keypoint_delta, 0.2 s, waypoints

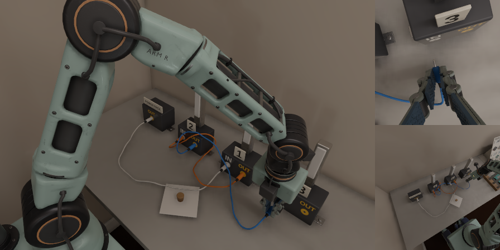R 220 584 403, 13 98 16, 73 1 -68, 11. Camera 643, 1 62 79, 100 -1 0

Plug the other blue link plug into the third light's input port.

R504502504509500494493500508
